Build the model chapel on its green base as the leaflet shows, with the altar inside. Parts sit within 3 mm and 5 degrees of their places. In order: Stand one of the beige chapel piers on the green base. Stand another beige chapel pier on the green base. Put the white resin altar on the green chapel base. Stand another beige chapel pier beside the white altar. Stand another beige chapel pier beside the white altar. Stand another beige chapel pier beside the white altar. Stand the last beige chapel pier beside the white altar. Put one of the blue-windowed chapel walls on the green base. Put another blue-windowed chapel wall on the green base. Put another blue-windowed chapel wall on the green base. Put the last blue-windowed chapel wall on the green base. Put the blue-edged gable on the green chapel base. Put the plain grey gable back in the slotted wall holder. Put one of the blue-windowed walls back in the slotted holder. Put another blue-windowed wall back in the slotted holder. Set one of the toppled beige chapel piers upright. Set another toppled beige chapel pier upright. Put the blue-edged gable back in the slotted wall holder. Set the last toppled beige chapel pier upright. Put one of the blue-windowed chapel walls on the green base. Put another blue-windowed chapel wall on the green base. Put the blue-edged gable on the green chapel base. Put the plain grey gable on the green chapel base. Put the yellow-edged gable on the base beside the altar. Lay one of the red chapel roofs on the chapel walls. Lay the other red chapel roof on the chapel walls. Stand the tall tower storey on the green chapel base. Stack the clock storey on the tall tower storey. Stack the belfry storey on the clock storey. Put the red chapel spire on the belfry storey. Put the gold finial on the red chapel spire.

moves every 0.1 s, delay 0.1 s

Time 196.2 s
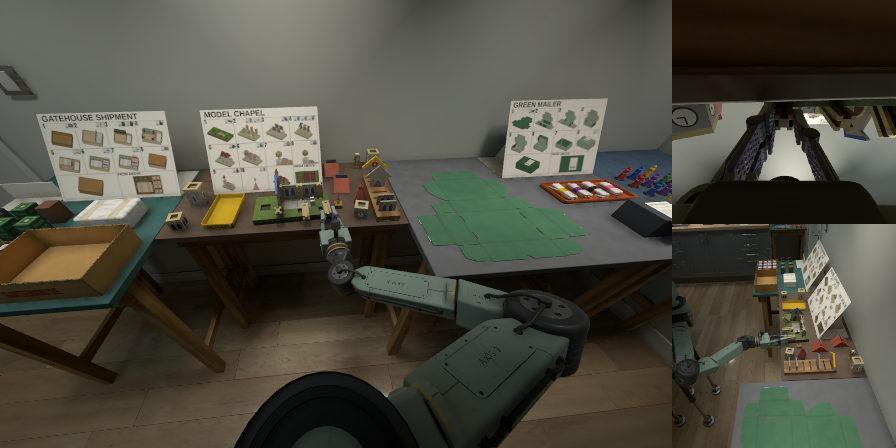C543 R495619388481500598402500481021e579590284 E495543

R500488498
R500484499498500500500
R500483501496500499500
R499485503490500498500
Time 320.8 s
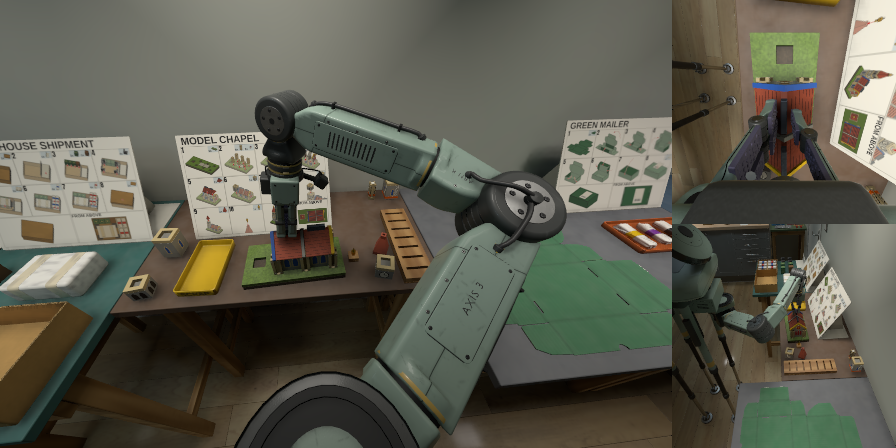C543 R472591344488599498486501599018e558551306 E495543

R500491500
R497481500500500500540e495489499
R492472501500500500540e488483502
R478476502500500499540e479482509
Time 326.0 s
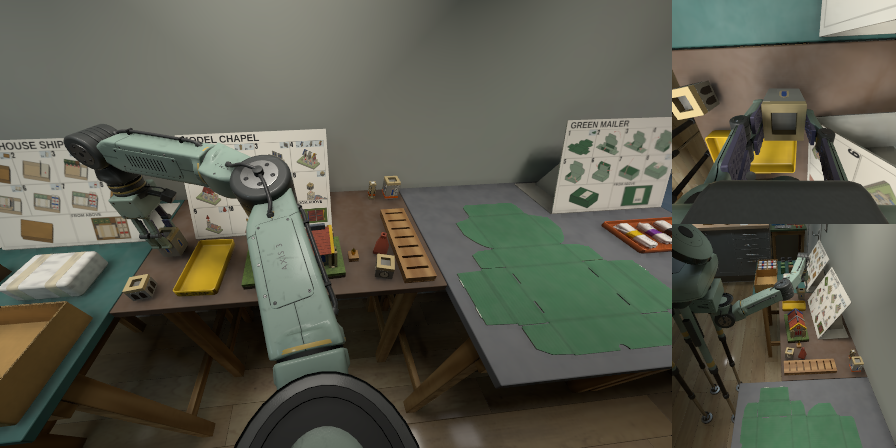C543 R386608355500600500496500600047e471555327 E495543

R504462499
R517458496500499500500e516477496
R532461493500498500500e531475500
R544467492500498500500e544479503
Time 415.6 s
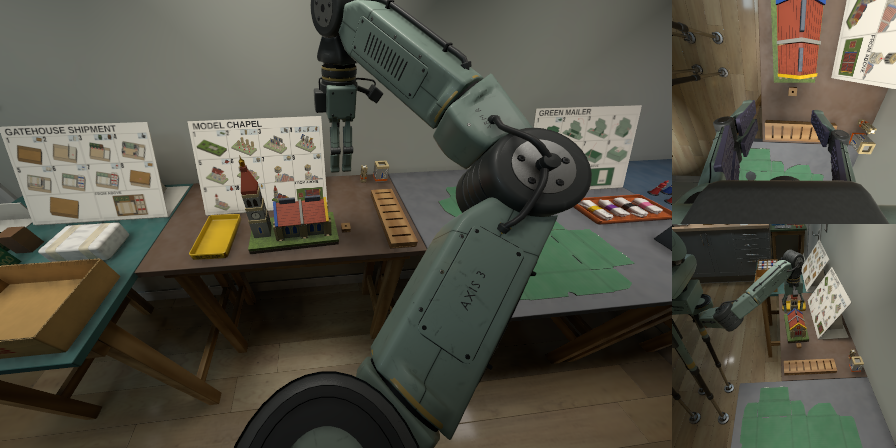C543 R502560369499600501486499599070e552536303 E495543

hold
hold
hold
hold
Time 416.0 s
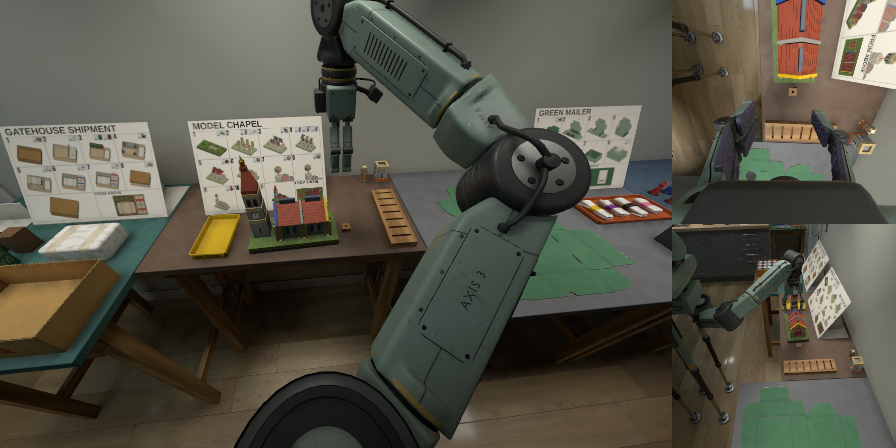C543 R502560369499600501486499599070e552536304 E495543

done
